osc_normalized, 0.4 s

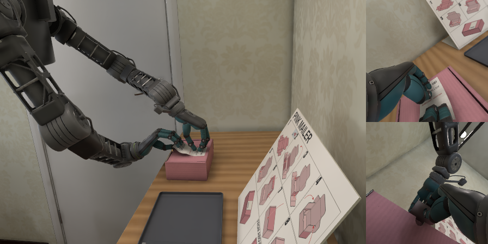R 480 -40 910, 91 -28 -31, 29 -10 95, 0, tips 15 46 122, 20 57 124, 4 58 124, -12 55 121. L 540 -58 900, 3 -1 -100, -95 30 -3, 4, tips 15 -39 123, 21 -58 125, 4 -58 125, -13 -59 122. Base. Camera 416 -1017 1283, 8 96 -28, 99 -11 -7

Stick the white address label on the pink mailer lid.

[0.000, 0.000, 0.000, 0.000, 0.000, 0.000, 1.00, 0.000, 0.000, 0.000, 0.000, 0.000, 0.000, 0.000, 0.000, 0.000, 0.000, 0.000, 0.000, 0.002, 0.004, -0.067, 0.000, 0.000, 0.000, 1.00, 0.005, -0.079, -0.022, -0.008, 0.044, -0.014, 0.001, 0.030, -0.010, 0.000, 0.000, 0.000, 0.000, 0.000, 0.000]
